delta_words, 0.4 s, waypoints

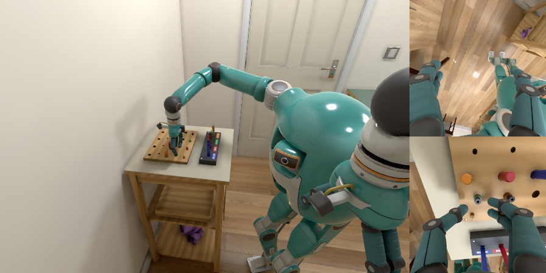R -141 611 820, -2 100 6, 16 -6 99, 35, tips 0 -27 146, 12 26 147, -12 26 147. L 203 322 187, 0 100 0, -26 0 97, 126, tips 0 75 145, 12 -74 147, -12 -74 147. Base. Camera 1525, 0 55 83, 100 1 0

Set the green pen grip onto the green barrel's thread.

R right 1 down 17 close 14t500508500i500492500m500493500 L right 0 B500500500
